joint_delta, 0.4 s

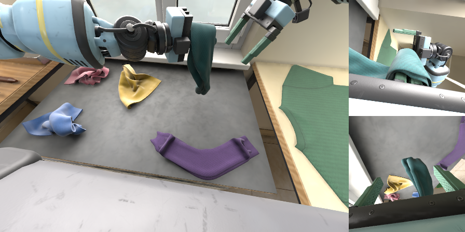R joints 152 20 -119 55 -34 85 98, 638 -133 391, -14 41 -90, -95 -32 0, 110. L joints 141 36 -106 107 -27 -9 31, 605 -29 436, 48 -87 -9, -6 -13 99, 4. Torso joints 257. Base. Head 9 57. Camera 227 10 590, 53 8 -84, 15 -99 0

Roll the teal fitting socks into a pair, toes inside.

L503501511502598503577496 B500500500 E500500
